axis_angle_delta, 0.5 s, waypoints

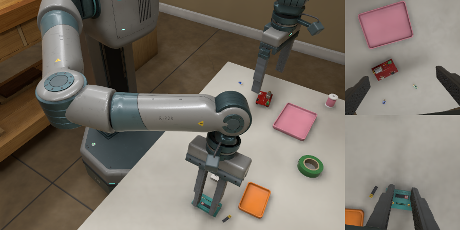R 735 -335 24, 5 -25 -97, -98 -19 0, 32. L 647 64 137, 0 0 -100, 0 -100 0, 128. Camera 919 -642 665, -49 52 -70, 73 69 0

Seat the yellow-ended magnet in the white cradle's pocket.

right position: 1.5 0.3 2.3; rotation: -0.01 -0.01 1.00 16.7; gripper: 4.5
